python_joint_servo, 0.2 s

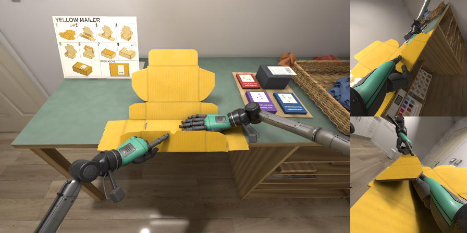R joints 64 40 -86 63 145 -55 -102, 513 -113 770, 2 39 -92, 2 92 39, 30, tips 56 104 74, 26 143 97, 4 154 102, -18 145 98, -40 122 85. L joints -13 21 -9 123 49 -47 -38, 403 90 807, 28 -28 -92, -64 66 -40, 0, tips 30 -83 87, 23 -145 95, 5 -40 64, -10 -37 58, -21 -38 55. Torso joints 265. Base. Head 0 41. Camera 125 0 1318, 68 0 -73, 0 -100 0
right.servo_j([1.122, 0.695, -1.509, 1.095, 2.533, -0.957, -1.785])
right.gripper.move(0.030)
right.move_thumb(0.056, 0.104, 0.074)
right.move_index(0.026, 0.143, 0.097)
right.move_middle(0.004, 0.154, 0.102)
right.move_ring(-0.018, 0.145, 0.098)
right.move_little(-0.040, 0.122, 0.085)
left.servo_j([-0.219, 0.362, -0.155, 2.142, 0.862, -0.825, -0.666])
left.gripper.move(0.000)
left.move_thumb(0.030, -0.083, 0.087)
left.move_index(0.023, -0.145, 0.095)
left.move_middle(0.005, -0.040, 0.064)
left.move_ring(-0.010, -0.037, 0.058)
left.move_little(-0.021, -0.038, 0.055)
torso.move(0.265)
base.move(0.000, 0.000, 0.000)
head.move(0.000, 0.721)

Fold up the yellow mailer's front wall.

right.servo_j([1.141, 0.678, -1.549, 1.080, 2.487, -0.940, -1.743])
right.gripper.move(0.015)
right.move_index(0.027, 0.133, 0.107)
right.move_middle(0.004, 0.144, 0.112)
right.move_ring(-0.017, 0.138, 0.105)
right.move_little(-0.040, 0.124, 0.085)
left.servo_j([-0.207, 0.355, -0.154, 2.131, 0.847, -0.834, -0.648])
left.move_thumb(0.030, -0.082, 0.086)
left.move_index(0.024, -0.149, 0.090)
